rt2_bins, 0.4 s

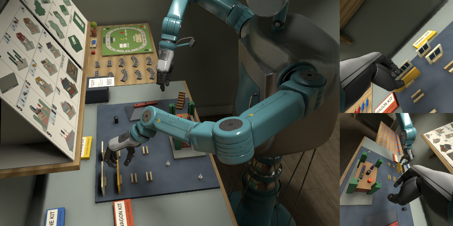R 414 -128 199, 1 2 -100, 50 87 2, 14, tips 16 27 124, 15 67 125, 6 43 74. L 604 162 98, 8 -1 -100, -99 7 -8, 21, tips 15 -29 124, 21 -65 126, 4 -64 125. Base. Camera 562 1007 915, -12 -80 -60, -99 15 -1

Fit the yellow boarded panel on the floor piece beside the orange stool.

0 163 73 143 132 126 127 218 128 128 128 128 128 128 128 128 128 135 128 117 128 129 140 200 128 128 128 128 128 128 128 128 128 128 128 128
